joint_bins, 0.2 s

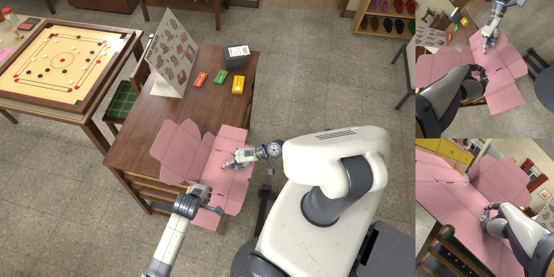R joints -26 24 1 111 64 -36 -50, 393 -226 807, 29 20 -93, 77 53 36, 0, tips 33 78 94, 28 110 121, 5 40 64, -10 38 59, -22 37 55. L joints 45 38 -71 123 51 -68 10, 377 33 934, -5 9 -99, -38 92 10, 0, tips 33 -78 94, 29 -110 121, 5 -40 64, -10 -37 59, -22 -38 54. Torso joints 791. Base. Camera 98 271 1965, 36 -40 -84, -81 -59 -7

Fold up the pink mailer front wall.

128 127 128 129 126 128 129 0 128 128 128 128 128 128 128 128 128 128 128 128 128 128 128 136 97 124 108 122 111 141 0 128 128 128 128 128 128 128 128 128 128 128 128 128 128 128 128 128 128 128
